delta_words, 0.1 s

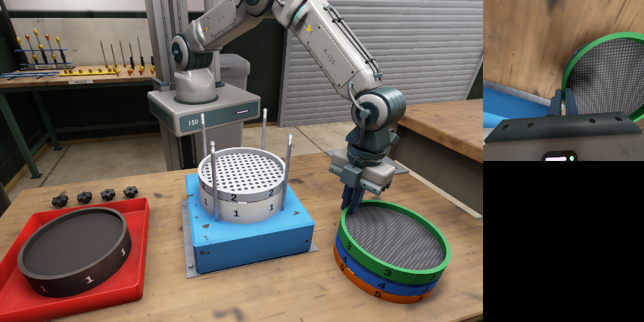R 242 372 448, -1 100 0, 63 1 -78, 7. Base. Camera 461, 0 50 87, 100 -1 0

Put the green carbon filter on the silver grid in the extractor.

R left 1 up 46 tipnear 1 cw 2 close 7 B500500500
